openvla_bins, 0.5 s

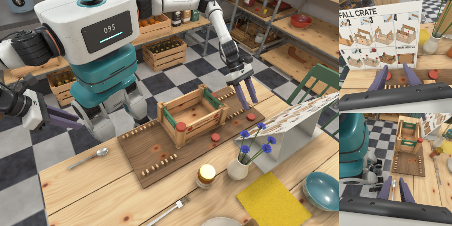R -332 33 697, 48 30 82, 52 66 -54, 27. L 365 -41 889, 42 89 19, -79 46 -40, 54. Base. Camera 801, 1 -64 -77

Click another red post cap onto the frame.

128 128 128 128 128 128 54 164 148 176 129 111 109 107 128 128 128
